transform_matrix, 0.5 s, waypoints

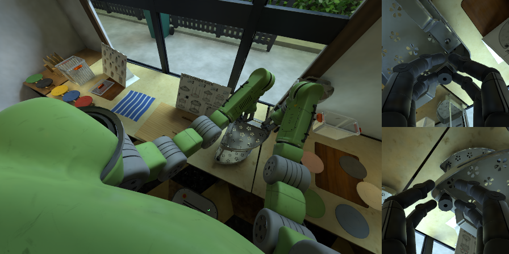R 601 -190 318, 0 0 -100, -68 74 0, 29, tips 18 -23 147, 18 22 147, -18 22 147, -18 -23 147. L 601 -31 319, 0 -1 -100, 69 72 -1, 3, tips 18 11 144, 18 -8 143, -18 -18 147, -18 18 147. Base. Camera 97 30 903, 47 24 -85, 45 -89 0
right matrix: -0.737 -0.676 0.000 0.601 -0.676 0.737 -0.004 -0.190 0.003 -0.003 -1.000 0.318; gripper: 0.029; thumb: 0.018 -0.023 0.147; index: 0.018 0.022 0.147; middle: -0.018 0.022 0.147; ring: -0.018 -0.023 0.147
left matrix: -0.723 0.691 -0.004 0.601 0.691 0.723 -0.007 -0.031 -0.002 -0.008 -1.000 0.319; gripper: 0.003; thumb: 0.018 0.011 0.144; index: 0.018 -0.008 0.143; middle: -0.018 -0.018 0.147; ring: -0.018 0.018 0.147
base: 0.000 0.000 0.000

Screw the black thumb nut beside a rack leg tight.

right matrix: 0.158 -0.987 -0.003 0.617 -0.987 -0.158 -0.002 -0.196 0.001 0.003 -1.000 0.318; thumb: 0.018 -0.022 0.147; middle: -0.018 0.023 0.147
left matrix: 0.176 0.984 -0.008 0.618 0.984 -0.176 0.002 -0.026 0.001 -0.008 -1.000 0.319; gripper: 0.000; thumb: 0.018 0.003 0.141; index: 0.018 0.004 0.139; middle: -0.018 0.001 0.139; ring: -0.018 -0.002 0.139
